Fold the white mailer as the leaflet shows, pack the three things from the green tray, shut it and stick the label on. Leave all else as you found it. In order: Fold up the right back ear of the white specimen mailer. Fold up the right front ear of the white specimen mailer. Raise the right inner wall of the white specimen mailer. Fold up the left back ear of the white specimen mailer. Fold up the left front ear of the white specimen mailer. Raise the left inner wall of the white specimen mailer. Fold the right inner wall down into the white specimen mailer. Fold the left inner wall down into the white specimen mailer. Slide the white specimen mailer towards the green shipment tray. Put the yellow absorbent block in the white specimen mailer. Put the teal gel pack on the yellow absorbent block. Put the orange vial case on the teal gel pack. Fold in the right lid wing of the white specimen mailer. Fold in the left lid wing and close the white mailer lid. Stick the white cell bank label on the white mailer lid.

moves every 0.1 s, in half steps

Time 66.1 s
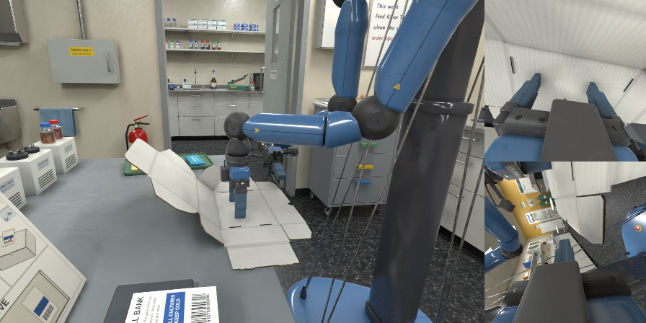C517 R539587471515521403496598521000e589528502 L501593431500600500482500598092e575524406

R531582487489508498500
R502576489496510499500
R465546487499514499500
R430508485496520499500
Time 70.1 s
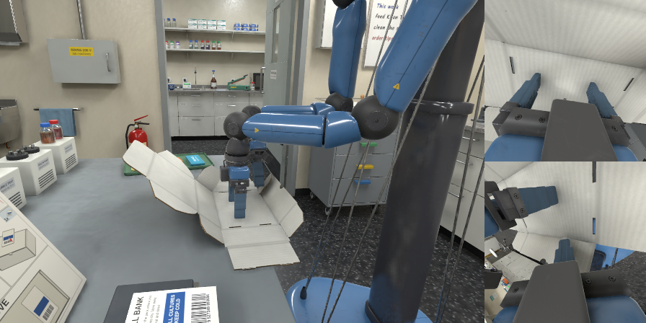C517 R517585455512583446483556581000e587528505 L500593431499600500481500598093e575524406

R448482558499502499500
R449484586496502499500
R474496606492504500500
R490506610480512501500
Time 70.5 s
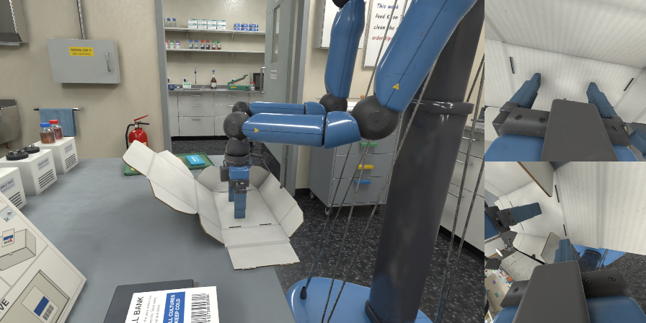C517 R509583475509580440486560578000e582528504 L500593431500600500481500598093e575524406

R492510607469522499500
R489510604462528498500
R488510603459530498500
R488514600459530498500
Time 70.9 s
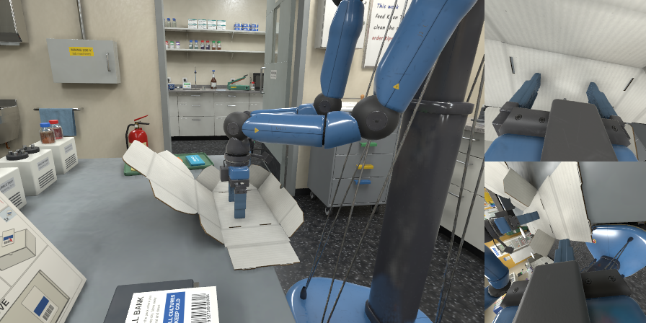C517 R507584498495558419501582558000e578528507 L500593431500600500481500598093e575524406

R488520597460530499500
R490530567469522501500
R496540526480510501500
R497544500489502501500
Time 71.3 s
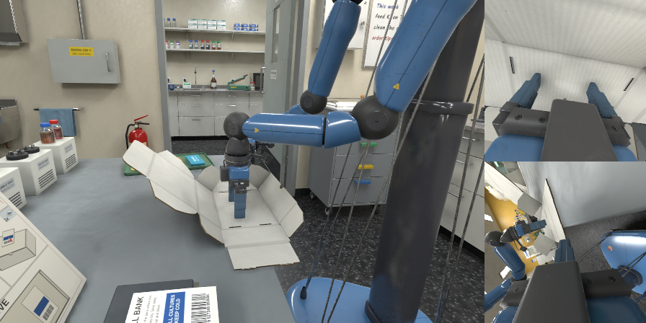C517 R506591509484539409507592538000e568526518 L500593431500600500481500598093e575524406

R496546496492500500500
R496546496492500500500
R499534477494500500500
R503518446497500500500
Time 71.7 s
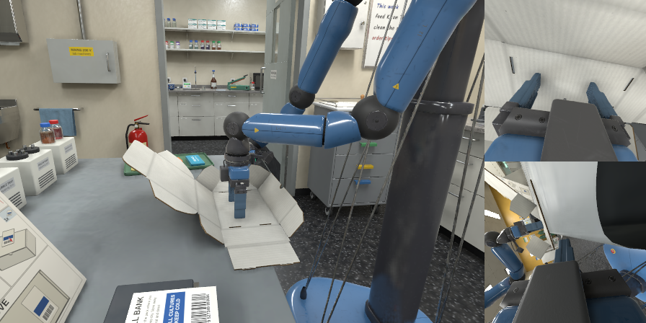C517 R506599505483533407506594533000e558522526 L500593431500600500481500598093e575524406

R504486442494500500500
R503442464492500500500
R502416480490498502500
R504414466496496502500
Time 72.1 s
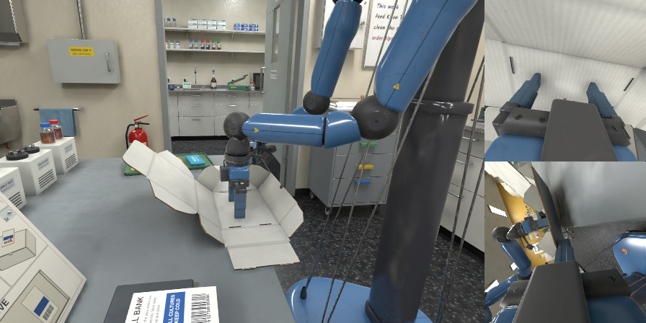C517 R507586497484529406504596528000e570526515 L500593431500600500481500598093e575524406

R504418445504494498500
R505432429511490497500
R502450421517488496500
R497468417522488496500
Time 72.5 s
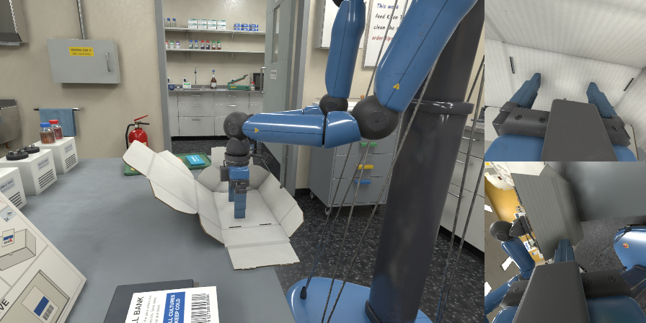C517 R509573481492540409504592539000e583528505 L500593431499600500481500598093e575524406

R497478414524488497500
R499486412525490499500
R497492414528490499500
R484488470528494499500
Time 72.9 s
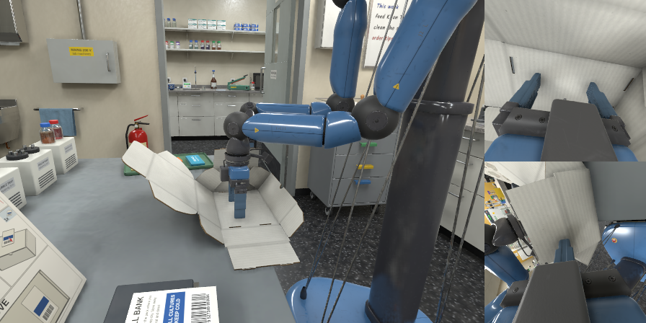C517 R509569464500559419500581559000e588528504 L500593431499600500481500598093e575524406

R465478547524498500500
R455466586521500500500
R453454587520500499500
R460444561517500499500
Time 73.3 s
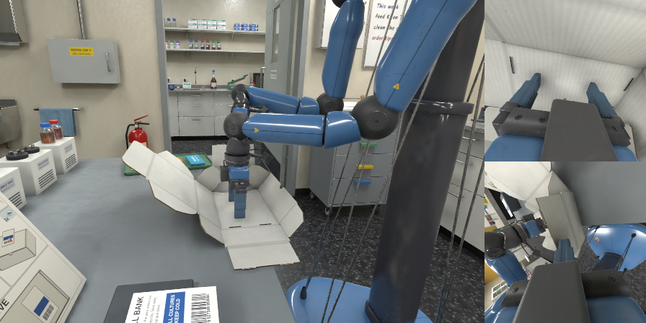C517 R500560480499571430500570571000e579528505 L500593431500600500481500598093e575524406

R469442526513500498500
R480458490515500498500 L504514498
R488482462523498499500 L504502498
R493496451527498500500 L504490498
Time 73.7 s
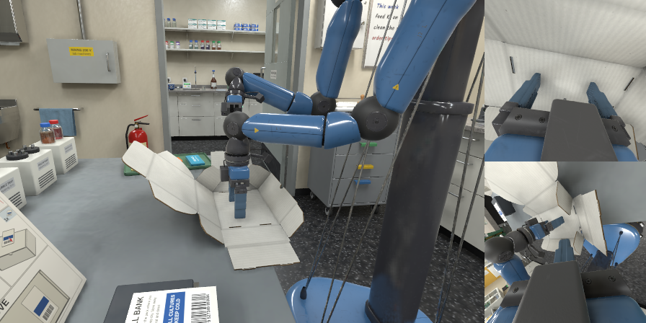C517 R496553476500581441500559581000e573528505 L501593431500600500481500598093e576524406

R496498451526498502500 L503478500
R501496466517498499500 L503480500
L503492500
R500500500500500500500
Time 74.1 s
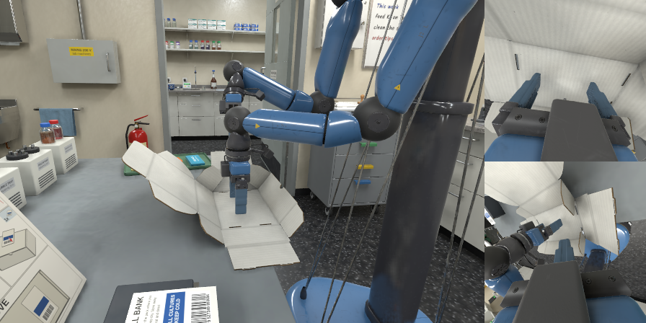C517 R496552470501587450500550587000e571527503 L501590431500600500482500598093e576524406

R499502501
hold
hold
hold
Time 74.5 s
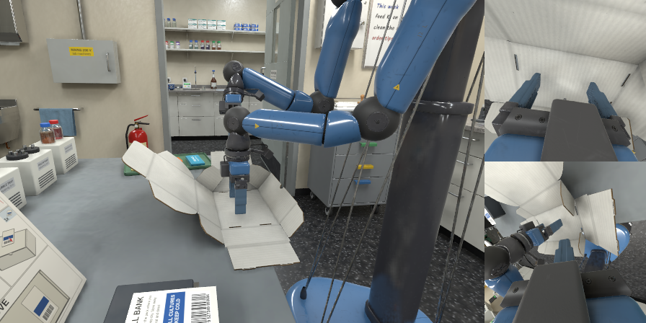C517 R496553470501586450500550586000e571527504 L501590431500600500482500598093e576524406

R506500500
hold
hold
hold
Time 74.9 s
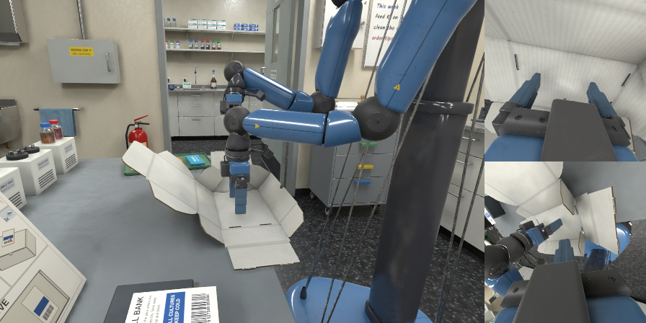C517 R497553470501586450499550586000e572527504 L501590431500600500482500598093e576524406

R502514474510498501540 L499464489500500500460
R505528450520496502540 L496426472501498501460
R506532443523494502540 L487418445506494503460
R506532443524494500540 L476428422511490502500
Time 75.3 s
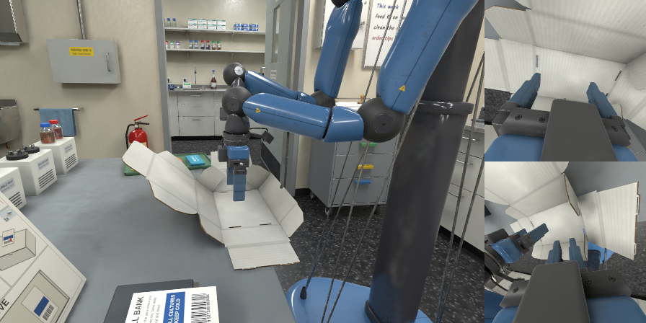C517 R497559461502593463496537593025e571527501 L499576422499600503479497598088e577525404

R503534440524494500540 L463446404517486505500
R504540439526492502540 L454464393520484508460
R504554430533486506540 L452474392522482506460
R506570422538482505533 L452476392522482506460
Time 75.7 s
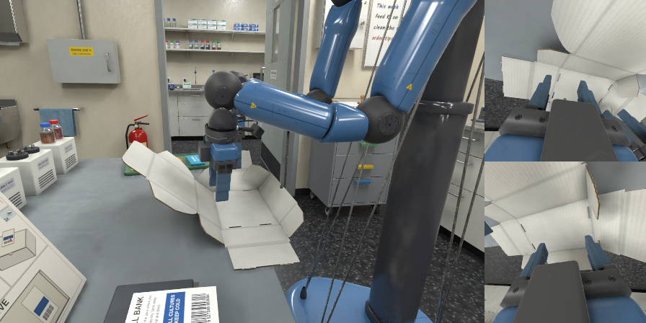C517 R498570446502599486487514598082e566526495 L489567399493598519467480592050e573524396

R505588435531484504500 L451480393522482509460
R504598457521490503500 L450496400523480510460
R502584480511494502500 L450540439523484510472
R500564497501498501500 L454584482520488510500
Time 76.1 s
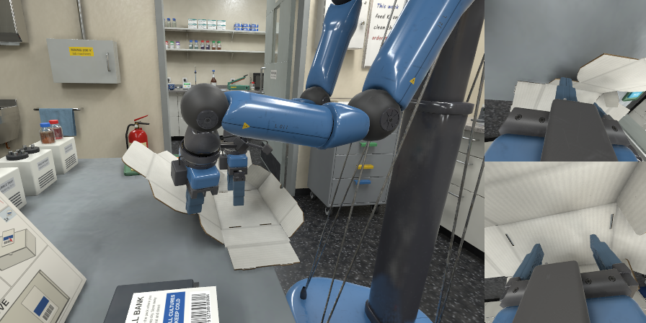C517 R499589437500600501480499598094e561524486 L478572381482592535458461582000e565520386

R500552503 L462594509516490509500
R500542503 L476582521513494509500
R501524501 L512558535516504509500
L547534546516514509500
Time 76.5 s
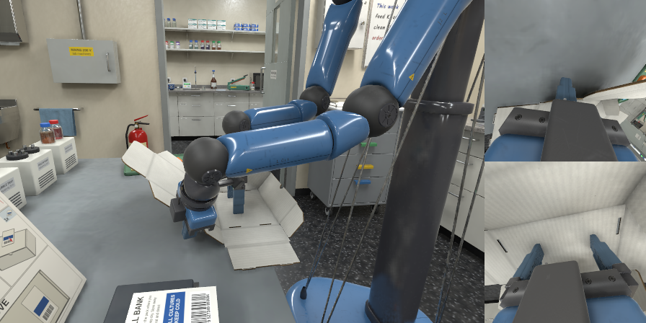C517 R499593437500600500480500598094e561523486 L477587387477586546461448576000e562518384

L563498535512520505500
L568466524507524501500
L570468542503528500500
L554472565500528500500
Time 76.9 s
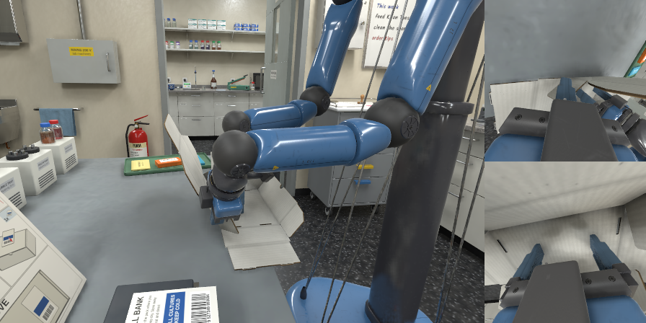C517 R499593437500600500480500598094e561523486 L491581395483583553477444579000e575524388

L531488582500522497500
L506506586501514499500
L478526577501508499500
L461540564
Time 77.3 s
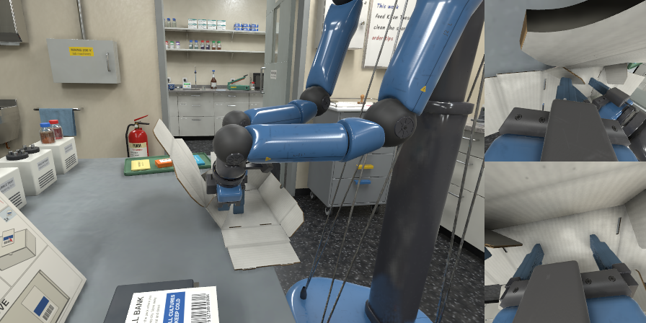C517 R499593437500600500480500598094e561523486 L491583412489583555484444581000e576525393

L468526536
L490506505
L520480464
L541464429
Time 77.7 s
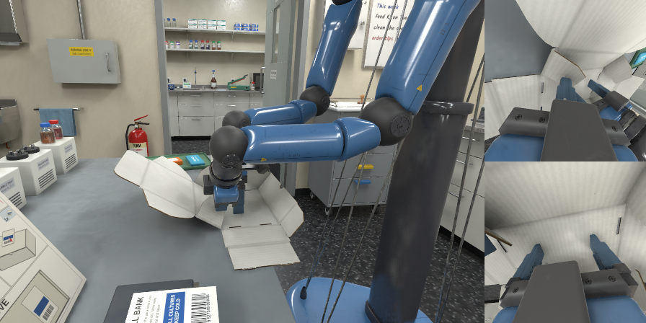C517 R499593437500600500480500598094e561523486 L492582410489583555484444581000e575524393

L543474412500496500500
L544490410500494500500
L571502434500500500500
L600508461499508499500
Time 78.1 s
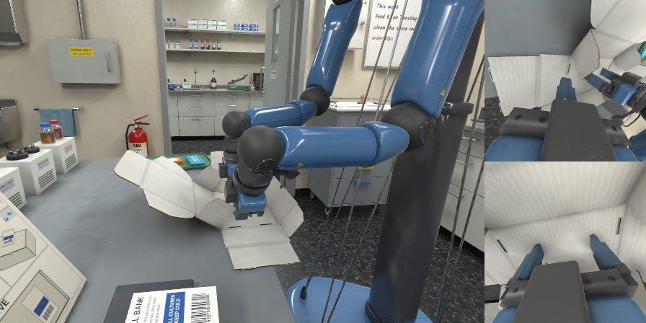C517 R499593437500600500480500598094e561523486 L507580394488583555483444581000e585526391

L615508475500510497500
L617510479501512499500
L615516483500512500500
L613524489499510499500
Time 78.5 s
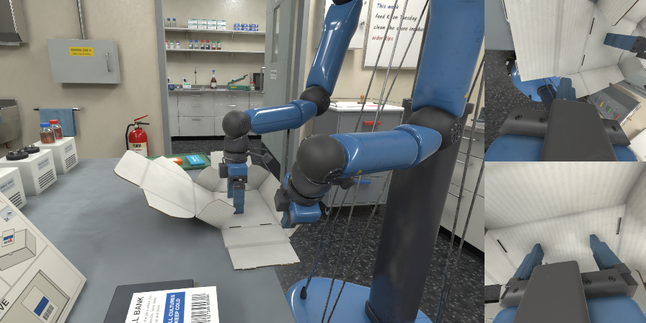C517 R499593437500600500480500598094e561523486 L533582390492583555490444582000e602528398

L604544505
L589556521
L549538539
L507514549
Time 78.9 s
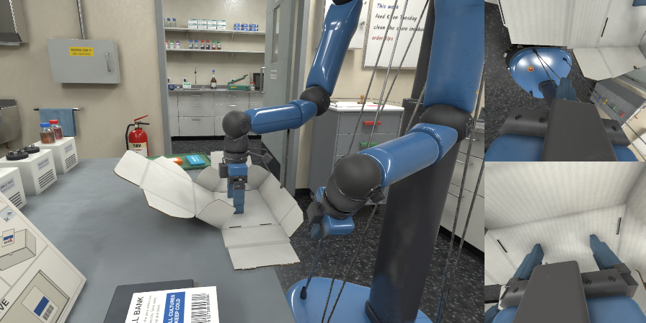C517 R499593437500600500480500598094e561523486 L548591396493583555491444583000e615527407

L490504547
L489502536
L492500517
L496500504
